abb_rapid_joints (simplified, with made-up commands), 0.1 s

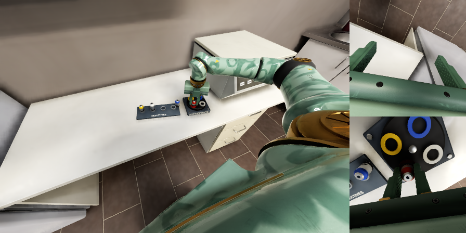R joints 79 67 -77 103 -133 101 46, 486 -376 813, 0 -1 -100, -66 -75 1, 23. L joints 8 118 6 118 144 -93 56, 402 404 1004, 0 0 -100, 0 100 0, 110. Torso joints 234. Base. Head -34 52. Camera 175 -42 1260, 51 -34 -79, -56 -83 0
T_ROB_R: MoveAbsJ [78.9,66.9,-76.5,103.1,-132.7,101.5,45.8], v10, fine, tool0;
T_ROB_R: g_MoveTo 23.0;
T_ROB_L: MoveAbsJ [8.5,118.4,5.8,118.2,143.7,-93.1,55.8], v10, fine, tool0;
T_ROB_L: g_MoveTo 110.0;
Set_torso [233.7];
Set_base [0.0,0.0,0.0];
Set_head [-33.9,52.1];

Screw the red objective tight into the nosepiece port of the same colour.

T_ROB_R: MoveAbsJ [76.3,66.6,-73.3,103.2,-134.1,103.0,67.0], v150, fine, tool0;
T_ROB_R: g_MoveTo 19.2;
T_ROB_L: MoveAbsJ [8.6,118.4,5.8,118.3,143.7,-93.1,55.9], v10, fine, tool0;
